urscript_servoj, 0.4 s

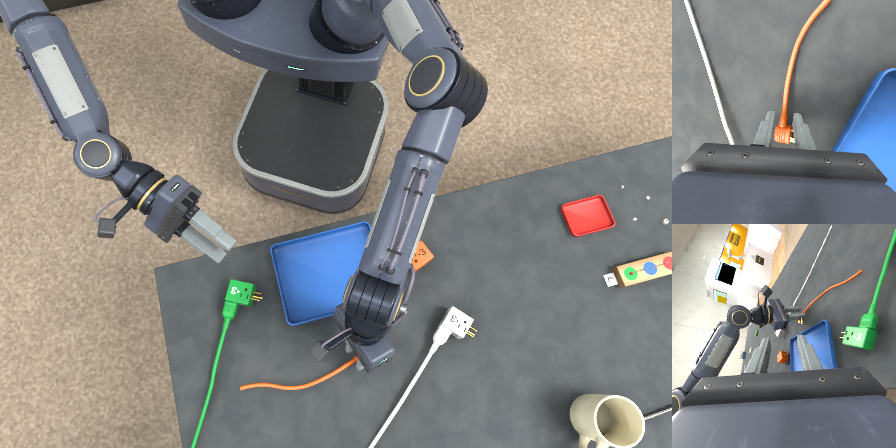R joints 8 61 38 75 32 26 -36, 630 112 189, 29 90 -31, 36 -40 -84, 38. L joints 24 63 28 46 -49 55 -38, 712 368 31, 33 3 -94, -62 -75 -24, 25. Torso joints 496. Camera 750 348 936, -27 -10 -96, -31 95 -1
servoj([0.1432, 1.0676, 0.6657, 1.3126, 0.5574, 0.4544, -0.6218]) # right
rq_move(167) # right
servoj([0.4228, 1.1032, 0.4859, 0.8103, -0.8602, 0.9648, -0.6695]) # left
rq_move(196) # left
set_torso([0.496])

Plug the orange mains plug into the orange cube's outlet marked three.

servoj([0.4218, 1.1300, 0.4809, 0.7874, -0.8620, 0.9529, -0.6768]) # left
